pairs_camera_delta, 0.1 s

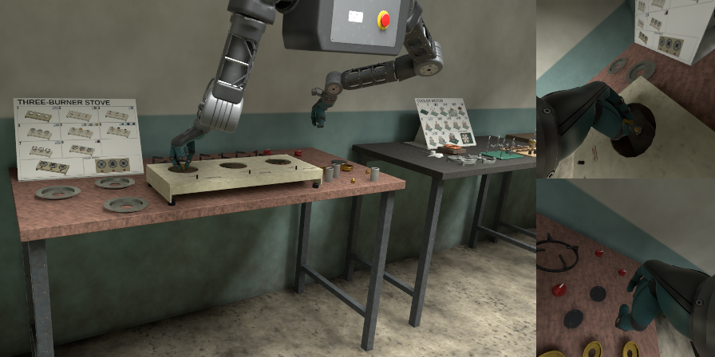R 206 -214 1948, -6 96 27, -25 -27 93, 16, tips 17 25 106, 17 69 107, 6 43 74, -10 41 66. L -291 -46 1567, -6 96 28, 92 -5 38, 6, tips 15 -36 124, 24 -56 125, 6 -58 125, -10 -43 55. Base. Camera 490, 6 -96 -27

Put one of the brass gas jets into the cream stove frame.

R: position x=+0 y=+0 z=+0 grip=+1 thumb thumb_x=+0 thumb_y=+0 thumb_z=+0 index index_x=+0 index_y=+0 index_z=+0 middle middle_x=+0 middle_y=+0 middle_z=+0 ring ring_x=+0 ring_y=+0 ring_z=+1 | L: position x=-1 y=+15 z=+6 rotation rx=+0.0 ry=+0.1 rz=+0.0 grip=-6 thumb thumb_x=+1 thumb_y=-14 thumb_z=-4 index index_x=-3 index_y=+10 index_z=-4 middle middle_x=+0 middle_y=+6 middle_z=-3 ring ring_x=+0 ring_y=+0 ring_z=+0 | base forward=+0 left=+0 turn_left=+0.0
